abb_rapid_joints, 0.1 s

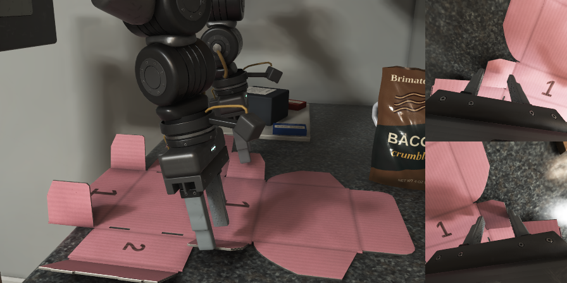R joints 94 16 -118 85 -58 -6 -23, 610 -154 44, 23 1 -97, 5 -100 0, 52. L joints 96 14 -122 96 -61 -10 5, 563 154 43, 22 6 -97, 25 -97 0, 52. Torso joints 842. Base. Camera 787 -645 333, -33 89 -31, 94 34 0
T_ROB_R: MoveAbsJ [93.9,16.2,-118.2,85.1,-58.0,-5.9,-23.5], vmax, fine, tool0;
T_ROB_R: g_MoveTo 52.1;
T_ROB_L: MoveAbsJ [96.4,14.5,-121.7,95.5,-60.8,-9.7,4.8], vmax, fine, tool0;
T_ROB_L: g_MoveTo 51.5;
Set_torso [842.4];
Set_base [0.0,0.0,0.0];

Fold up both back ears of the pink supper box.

T_ROB_R: MoveAbsJ [96.0,11.6,-119.3,84.7,-61.3,-5.6,-18.4], vmax, fine, tool0;
T_ROB_R: g_MoveTo 50.1;
T_ROB_L: MoveAbsJ [97.7,10.0,-121.2,92.7,-64.5,-6.7,7.4], vmax, fine, tool0;
T_ROB_L: g_MoveTo 49.6;
